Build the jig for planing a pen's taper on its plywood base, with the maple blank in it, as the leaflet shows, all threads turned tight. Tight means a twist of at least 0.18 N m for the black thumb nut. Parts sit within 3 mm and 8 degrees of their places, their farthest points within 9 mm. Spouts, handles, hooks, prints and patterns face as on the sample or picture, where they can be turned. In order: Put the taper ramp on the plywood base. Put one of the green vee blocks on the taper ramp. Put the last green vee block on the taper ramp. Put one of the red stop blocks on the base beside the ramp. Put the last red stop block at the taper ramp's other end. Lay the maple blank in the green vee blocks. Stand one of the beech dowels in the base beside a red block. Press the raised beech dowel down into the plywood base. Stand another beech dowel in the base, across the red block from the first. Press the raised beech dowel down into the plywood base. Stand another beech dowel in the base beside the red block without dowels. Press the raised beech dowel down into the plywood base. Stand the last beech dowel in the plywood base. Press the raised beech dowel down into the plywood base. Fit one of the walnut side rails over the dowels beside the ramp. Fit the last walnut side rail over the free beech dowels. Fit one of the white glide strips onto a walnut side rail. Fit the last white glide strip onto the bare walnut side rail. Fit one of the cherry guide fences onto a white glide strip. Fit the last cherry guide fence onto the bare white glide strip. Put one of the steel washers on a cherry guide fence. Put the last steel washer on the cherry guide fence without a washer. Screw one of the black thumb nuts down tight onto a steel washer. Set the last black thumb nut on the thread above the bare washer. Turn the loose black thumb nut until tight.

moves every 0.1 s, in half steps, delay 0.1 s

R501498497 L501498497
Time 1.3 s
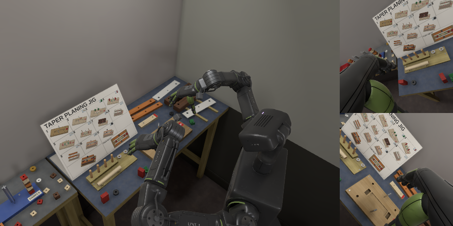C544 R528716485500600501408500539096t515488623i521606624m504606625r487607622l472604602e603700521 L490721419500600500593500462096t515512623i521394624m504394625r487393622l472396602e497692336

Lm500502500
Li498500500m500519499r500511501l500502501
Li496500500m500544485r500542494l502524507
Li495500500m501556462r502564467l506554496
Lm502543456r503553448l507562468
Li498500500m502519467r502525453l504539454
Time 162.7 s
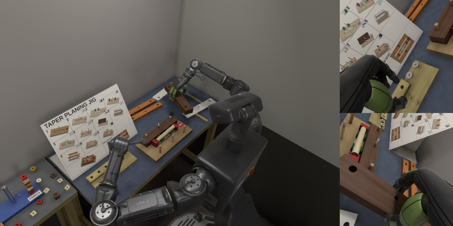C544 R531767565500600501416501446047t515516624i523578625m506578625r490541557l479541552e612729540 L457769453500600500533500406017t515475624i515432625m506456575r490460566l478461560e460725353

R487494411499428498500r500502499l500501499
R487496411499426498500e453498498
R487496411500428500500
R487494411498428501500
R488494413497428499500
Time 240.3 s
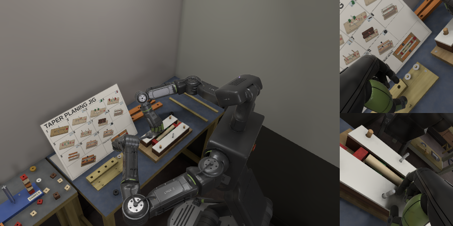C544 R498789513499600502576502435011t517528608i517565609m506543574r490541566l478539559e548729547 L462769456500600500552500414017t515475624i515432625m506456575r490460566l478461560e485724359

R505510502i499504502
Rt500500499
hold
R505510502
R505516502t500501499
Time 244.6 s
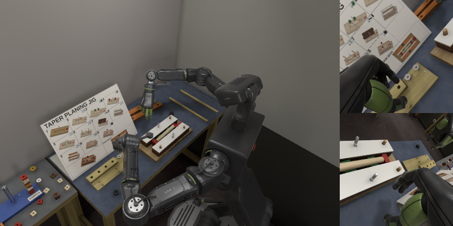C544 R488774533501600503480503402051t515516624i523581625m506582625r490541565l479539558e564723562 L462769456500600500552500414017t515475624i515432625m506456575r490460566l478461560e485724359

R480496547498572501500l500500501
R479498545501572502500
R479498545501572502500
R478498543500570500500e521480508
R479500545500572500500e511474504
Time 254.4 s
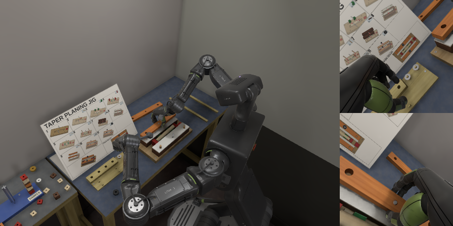C544 R501780519501600501423500564030t515523624i524567625m506567625r490543556l478541551e565702559 L462769456500600500552500414017t515475624i515432625m506456575r490460566l478461560e485724360

hold
hold
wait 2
R504498500503500501500
R504500500505500502500
R504504500504500500500
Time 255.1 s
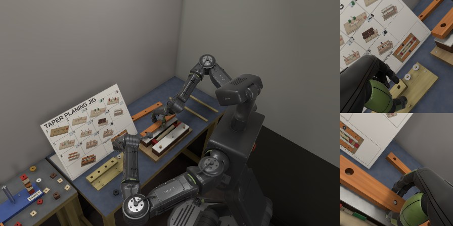C544 R501780519500600502424499564030t515523624i524567625m506567625r490543556l478541551e564702559 L462769456500600500552500414017t515475624i515432625m506456575r490460566l478461560e485724359

R503508501
R503510501
R504512500
R503516501
R503522501
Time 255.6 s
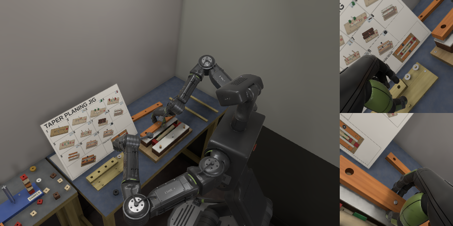C544 R501781519500600504424497565030t515522624i523567625m506567625r490543556l478541551e563702559 L462769456500600500552500414017t515475624i515432625m506456575r490460566l478461560e485724360

R504524500
R504526500
R504526500
R505524502
R504518500
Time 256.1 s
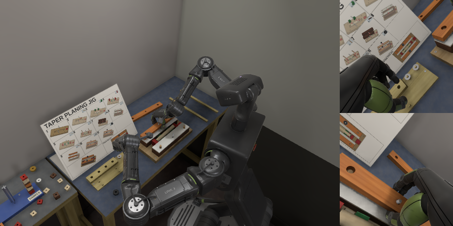C544 R501784519500600504424498564030t514522624i523566625m506566625r490543556l478541551e562704559 L462769456500600500552500414017t515475624i515432625m506456575r490460566l478461560e485724360

R505520502
R505522502
R503498501
hold
hold
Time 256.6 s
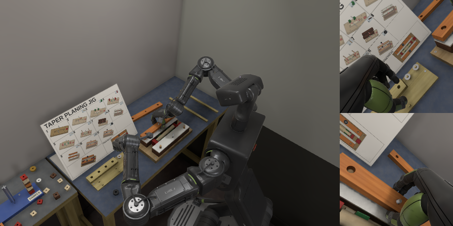C544 R501784519501600503424499564030t514522624i523566625m506566625r490543556l478541551e562705559 L462770456500600500552500414017t515475624i515432625m506456575r490460566l478461560e485724360

hold
hold
hold
R505500502t502518496i499491498m500492497
Rt500502500i500499500m500499500
Rt500498500i500502500m500502500
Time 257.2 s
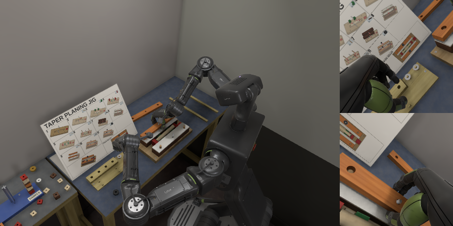C544 R501784519500600503424498564030t515522624i524567625m506567625r490543556l478541551e563705559 L462769456500600500552500414017t515475624i515432625m506456575r490460566l478461560e485724359

Rt500496500i500504500m500504500
Rt500493500i500508500m500509500r500499502l500499501
Ri500508500m500509500r500498504l500499503
Ri500505500m500505500r500496505l500499503
Rt500496501r500498506l501499506
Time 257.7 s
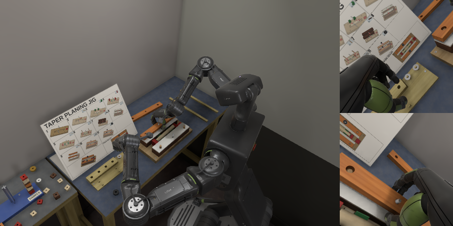C544 R502784519501600504424498564043t515517624i524575626m506575625r490542558l478541552e563705559 L462769456500600500552500414017t515475624i515432625m506456575r490460566l478461560e485724359

Rr500500504l500500504
Rr500501503l500500503
Rt501498501r500500502l500500502
Rr500500502
Rr500500502
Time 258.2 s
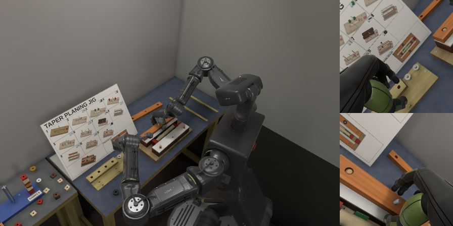C544 R502783519501600503424498564046t515515625i524576626m506577625r490540564l478540558e563704559 L462769456500600500552500414017t515475624i515432625m506456575r490460566l478461560e485724360

R502488499t500510500i500489500m500489500l501499501
R502460499t500513500i500488500m500488500
R497448493t500514499i500487500m500488500
R485470478498500501500t500500499i500494500m500495500
R470492463t500504499i500497499m500498499e461496469
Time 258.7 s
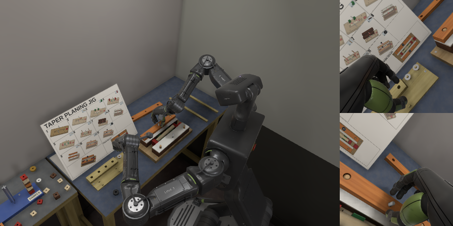C544 R501776518500600503424498565022t515528625i524564626m506564625r490540566l479539559e563701558 L462769456500600500552500414017t515475624i515432625m506456575r490460566l478461560e485724360

R461500454497500499500t501515496i499493498m500494498r500500498l500500499e450500459
R456498448t500504500i500499500m500498500r500499500l500500501e449504457
R458498447496502502500t500502501r500500501e450510455
R462498452t500503499i500498499m500498499r499500500l500501500e460506461
R469500462496500502500t500499500i500501500m500501500r500500501l500501500e466510465
